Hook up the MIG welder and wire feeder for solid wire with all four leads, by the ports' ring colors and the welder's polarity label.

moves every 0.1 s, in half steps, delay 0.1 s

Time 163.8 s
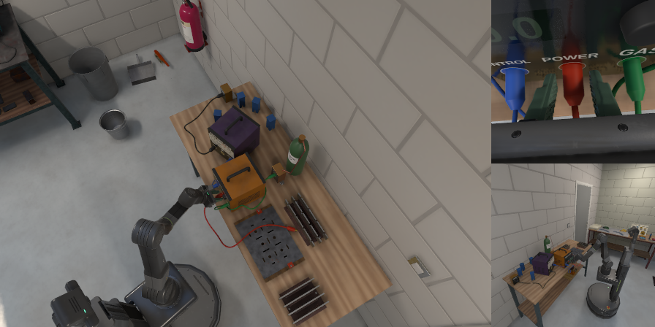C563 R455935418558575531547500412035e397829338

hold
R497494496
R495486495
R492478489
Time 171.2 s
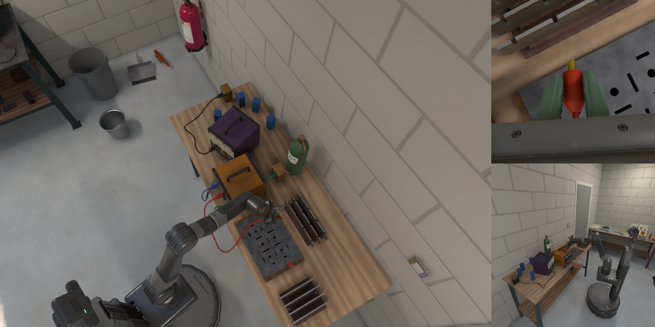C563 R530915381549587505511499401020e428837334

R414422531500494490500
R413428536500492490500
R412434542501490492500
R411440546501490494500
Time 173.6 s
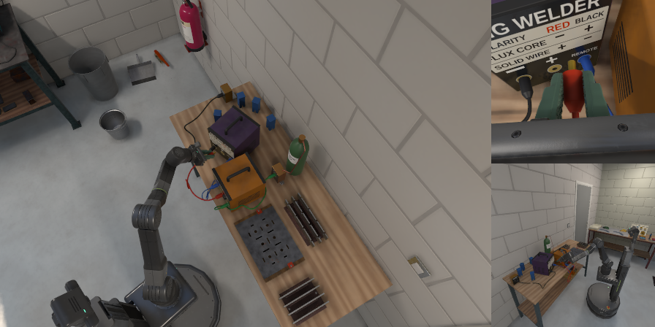C563 R447907466566564539553497415020e390839358

R529574523503492495500
R524558518503494495500
R514540512502494498500
R509526506
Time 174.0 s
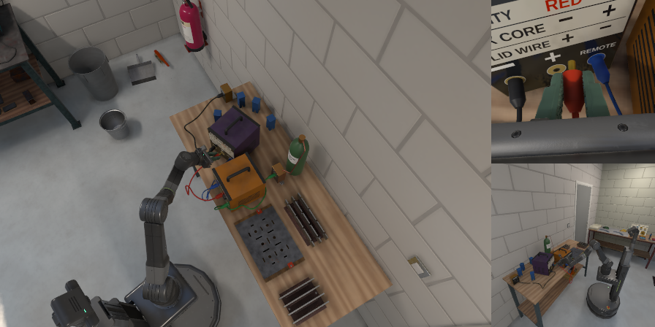C563 R452923473565561544558497418020e395846368

R506510501
hold
hold
hold
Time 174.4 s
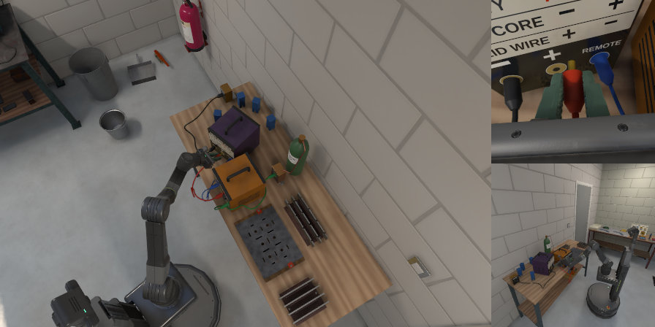C563 R453925473565561544558497419020e396847368

hold
hold
R501498496
hold
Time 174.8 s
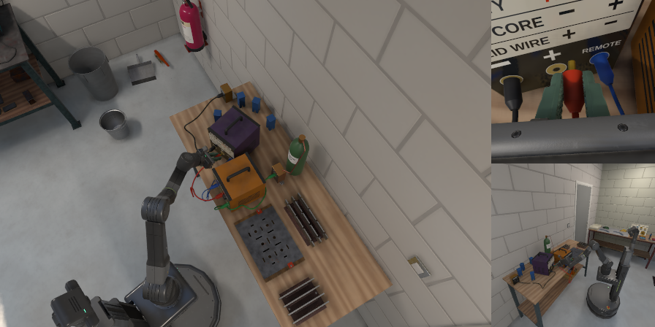C563 R453925473565561544558497419020e396847368

hold
hold
hold
hold
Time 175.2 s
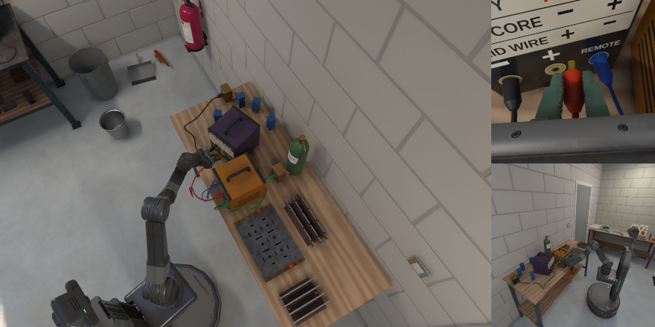C563 R453925473565561544558497419020e396847368

R498502498500496500500
R498508502500494502500
R497516507501488504500
R495524509499484506500
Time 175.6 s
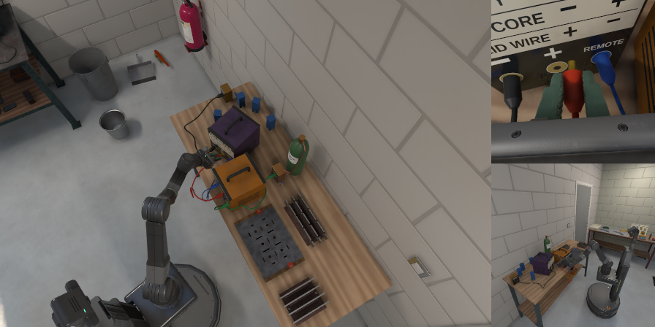C563 R453926474563562546561497421020e396847368

R495530509499480506500
R496530511499480506500
R498524511499484506500
R500516510499488504500
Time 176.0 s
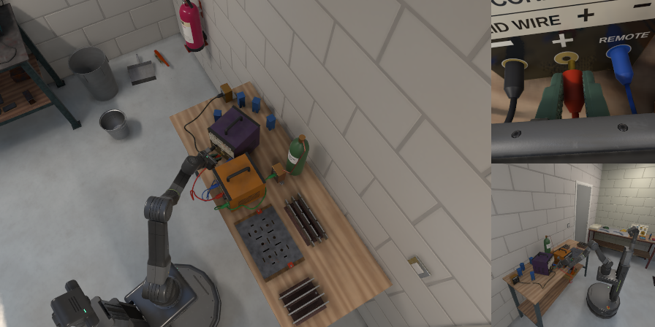C563 R452933477552566554572500431020e399849370

R504506509
R508500509
R510498508
R512498508
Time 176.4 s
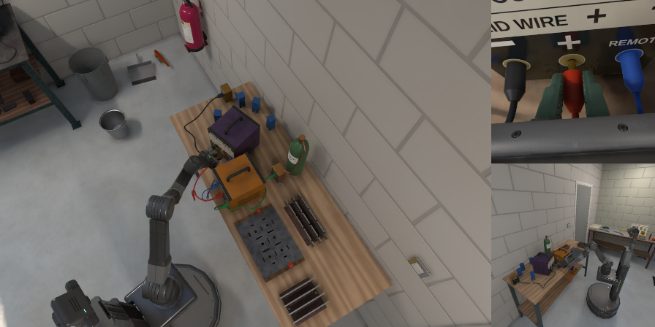C563 R453935479551566555574500433020e400850371

R512496510
R514496512502500498500
R515496514
R515496514
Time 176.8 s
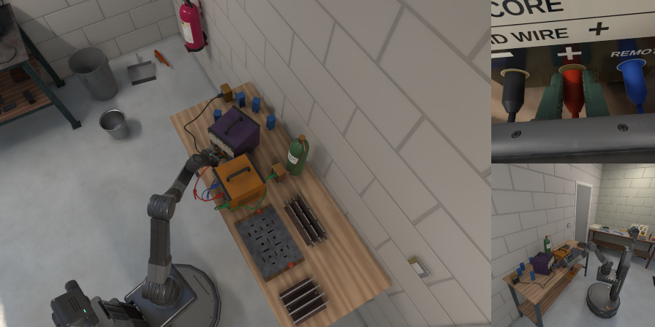C563 R455935481551566555574500433020e401852373

R515496514
R515496514504498499500
hold
hold
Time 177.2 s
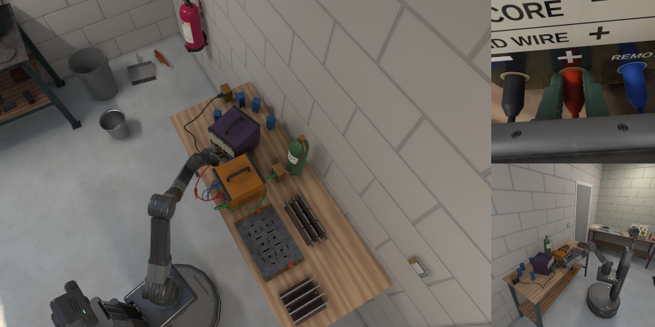C563 R456935482551566555574500432020e401853374

hold
R510496508504500497500
hold
hold
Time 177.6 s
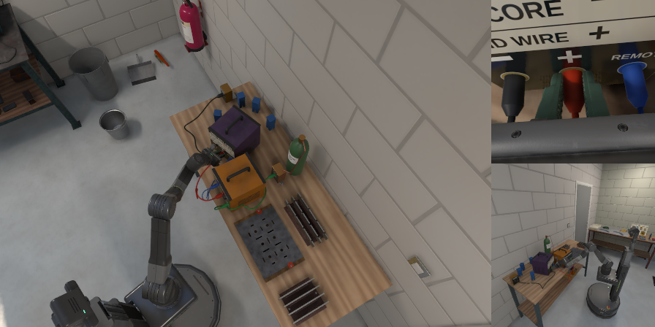C563 R456935482551566555574500432020e401853374

R505496503
R502496498504500497515
R499496496
R502496498502500500500
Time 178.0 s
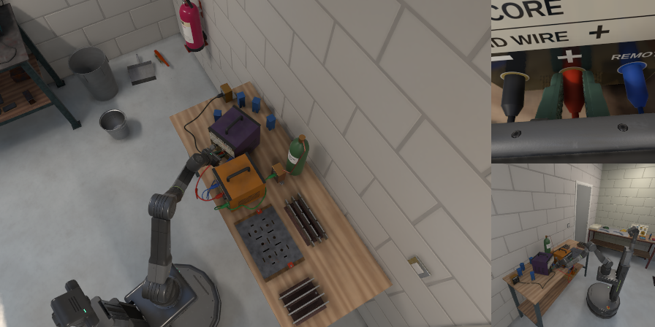C563 R456935482551565556574500432020e401853374

hold
R501496496
R497492494
R494486491
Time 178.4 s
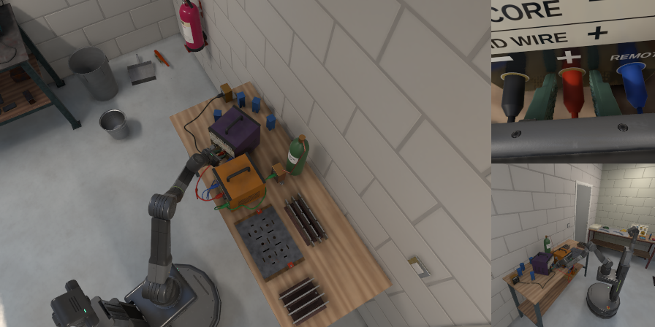C563 R456934482551565556574500432035e401853373

R487476484
R482464477
R472448470
R467438463
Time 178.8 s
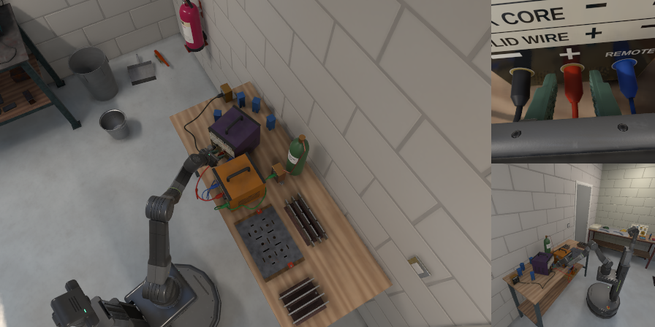C563 R452927478551565556574500433035e398847368

R462430456
R461428454
R464434458
R470446467
